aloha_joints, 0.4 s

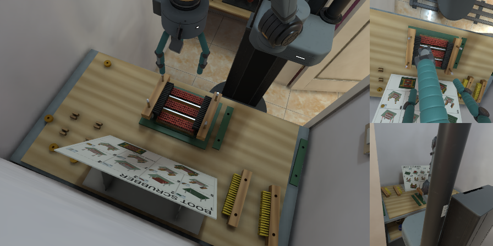R joints 10 31 18 70 -37 112 49, 483 -260 307, 0 -1 -100, -81 59 0, 104. Torso joints 758. Base. Camera 886 -119 838, -40 -11 -91, -37 93 5
[0.174, 0.538, 0.316, 1.214, -0.647, 1.962, 0.850, 0.81, 0.758, 0.000, 0.000, 0.000]

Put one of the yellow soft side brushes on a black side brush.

[0.167, 0.506, 0.257, 1.319, -0.618, 1.902, 0.620, 0.81, 0.758, 0.000, 0.000, 0.000]
